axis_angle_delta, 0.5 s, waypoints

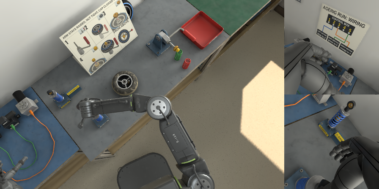R 546 108 171, -15 -9 -98, 85 50 -18, 66, tips 12 -2 104, 18 77 105, 3 77 105, -11 77 102, -24 79 90. L 414 369 418, 79 -29 -54, -32 -95 5, 81, tips 13 10 103, 18 -89 104, 3 -89 105, -11 -90 102, -24 -88 86. Base. Camera 247 -73 1125, 27 -11 -96, -41 -91 -1

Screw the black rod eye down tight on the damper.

right position: 1.2 0.8 0.0; rotation: 0.08 0.00 1.00 2.8; gripper: 4.9; thumb: 0.0 0.7 0.1; index: 0.0 0.0 0.0; middle: 0.0 0.0 0.0; ring: 0.0 0.0 0.0; little: 0.0 0.1 0.0
left position: 0.1 0.1 0.0
base: 0.0 0.0 0.0
